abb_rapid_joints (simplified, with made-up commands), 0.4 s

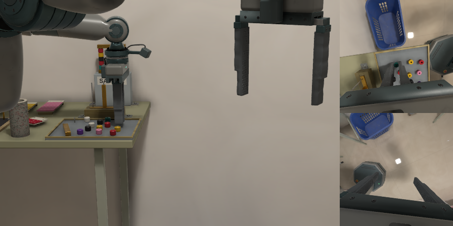R joints -3 108 4 130 -76 80 -140, 389 -460 1036, 0 0 -100, 0 -100 0, 128. L joints 78 30 -90 77 81 -82 -9, 699 195 827, 0 0 -100, -84 -54 0, 16. Torso joints 703. Camera -477 -885 1244, 77 59 -25, 60 -80 -2
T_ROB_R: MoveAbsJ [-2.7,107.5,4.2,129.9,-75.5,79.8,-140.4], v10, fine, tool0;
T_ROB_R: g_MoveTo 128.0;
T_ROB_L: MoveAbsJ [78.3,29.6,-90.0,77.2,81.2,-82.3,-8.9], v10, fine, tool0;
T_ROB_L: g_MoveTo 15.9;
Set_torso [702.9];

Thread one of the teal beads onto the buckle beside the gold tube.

T_ROB_R: MoveAbsJ [-2.7,107.6,4.3,129.9,-75.4,79.8,-140.4], v10, fine, tool0;
T_ROB_L: MoveAbsJ [84.3,33.4,-88.8,76.6,85.8,-87.2,-13.9], v200, fine, tool0;
T_ROB_L: g_MoveTo 9.9;
